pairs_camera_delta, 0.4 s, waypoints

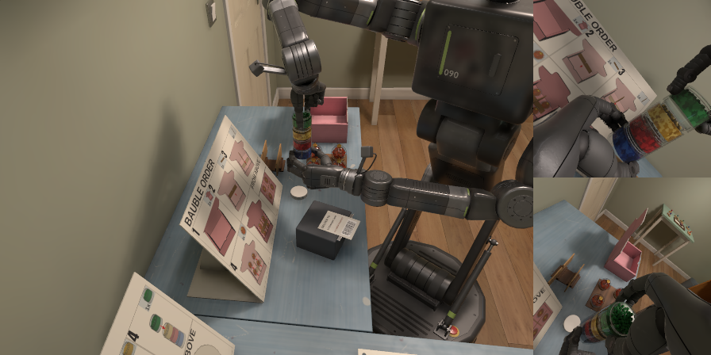R 91 -152 997, 6 78 62, 21 -62 76, 44, tips 15 17 124, 24 77 126, 6 76 125, -10 42 56, -22 42 51. L 97 -65 1060, -38 -57 73, 92 -30 25, 45, tips 14 -14 124, 23 -74 126, 6 -74 125, -10 -38 58, -22 -42 51. Base. Camera 829, -7 -76 -64

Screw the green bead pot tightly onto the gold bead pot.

R: position x=-1 y=+0 z=+1 rotation rx=+0.4 ry=+9.1 rz=+7.3 grip=-15 thumb thumb_x=+2 thumb_y=+31 thumb_z=-9 index index_x=-2 index_y=-17 index_z=-3 middle middle_x=+0 middle_y=-15 middle_z=-4 ring ring_x=+0 ring_y=+0 ring_z=+0 little little_x=+1 little_y=-1 little_z=+1 | L: position x=+0 y=-1 z=+1 rotation rx=+0.0 ry=+0.0 rz=+0.0 grip=-15 thumb thumb_x=+3 thumb_y=-28 thumb_z=-6 index index_x=-1 index_y=+14 index_z=-3 middle middle_x=+0 middle_y=+14 middle_z=-5 ring ring_x=+0 ring_y=+0 ring_z=+0 little little_x=+1 little_y=+1 little_z=+0 | base forward=+0 left=+0 turn_left=+0.0
